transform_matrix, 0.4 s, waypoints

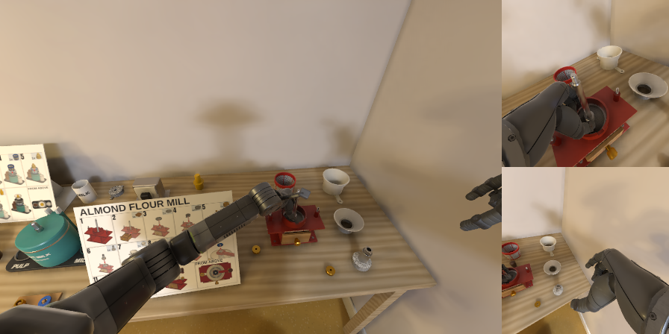R 400 -302 405, 17 30 -94, 87 -49 1, 49, tips 15 3 124, 15 91 126, 6 44 74, -9 40 66, -22 39 60. L 566 -14 108, 5 -42 -91, -100 -8 -2, 16, tips 15 -26 124, 15 -68 126, 7 -45 63, -10 -43 56, -22 -41 52. Base. Camera 79 17 691, 75 19 -63, 24 -97 0
right matrix: 0.456 0.873 0.174 0.400 0.820 -0.488 0.300 -0.302 0.347 0.005 -0.938 0.405; gripper: 0.049; thumb: 0.015 0.003 0.124; index: 0.015 0.091 0.126; middle: 0.006 0.044 0.074; ring: -0.009 0.040 0.066; little: -0.022 0.039 0.060
left matrix: 0.063 -0.997 0.048 0.566 -0.905 -0.077 -0.419 -0.014 0.421 -0.017 -0.907 0.108; gripper: 0.016; thumb: 0.015 -0.026 0.124; index: 0.015 -0.068 0.126; middle: 0.007 -0.045 0.063; ring: -0.010 -0.043 0.056; little: -0.022 -0.041 0.052
base: 0.000 0.000 0.000

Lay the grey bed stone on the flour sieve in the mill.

right matrix: 0.828 0.424 0.368 0.435 0.388 -0.906 0.170 -0.241 0.406 0.002 -0.914 0.374; ring: -0.009 0.040 0.065; little: -0.021 0.040 0.059
left matrix: 0.067 -0.997 0.041 0.564 -0.903 -0.078 -0.422 0.045 0.424 -0.009 -0.906 0.157; gripper: 0.022; thumb: 0.015 -0.021 0.124; index: 0.015 -0.072 0.126; middle: 0.007 -0.043 0.073; ring: -0.010 -0.040 0.066; little: -0.021 -0.040 0.056
